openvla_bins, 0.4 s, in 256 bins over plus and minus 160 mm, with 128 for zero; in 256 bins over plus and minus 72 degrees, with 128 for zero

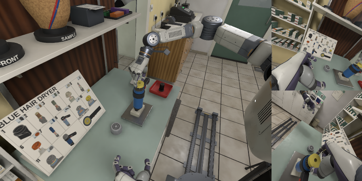R 18 -41 750, -3 77 64, -59 50 -63, 28, tips 15 17 124, 15 75 125, 6 45 63, -10 43 56, -22 42 51. L -11 220 446, 7 -17 98, 99 9 -6, 52, tips 15 -1 124, 15 -92 125, 6 -43 75, -10 -40 66, -22 -39 59. Base. Camera 688, 3 -77 -64

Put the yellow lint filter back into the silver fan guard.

128 130 130 128 128 128 33 128 128 128 128 128 128 128 128 128 128 128 128 128 128 128 128 128 128 128 128 128 139 128 128 128 128 128 128 128 128 128 128 128 128 128 128 128 128 128 128
